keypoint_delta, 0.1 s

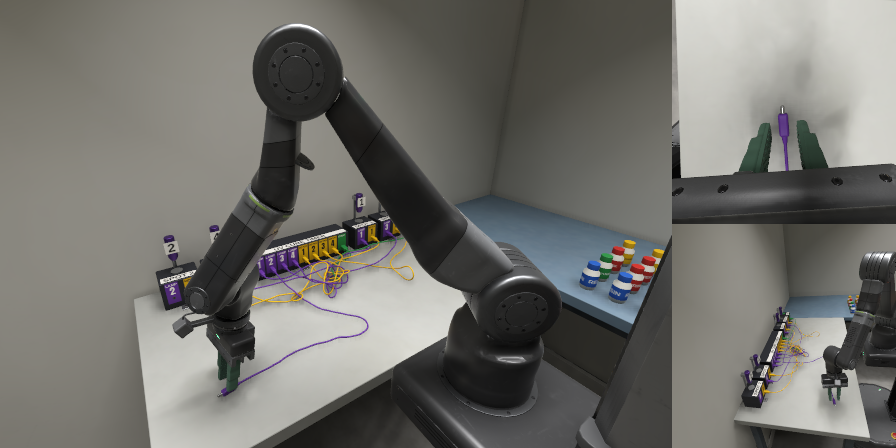R -225 549 486, -15 98 -13, -67 0 74, 27. Base. Camera 585, -1 40 91, 100 2 0

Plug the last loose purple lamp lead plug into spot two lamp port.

R500514500500499501501499501 B500500500
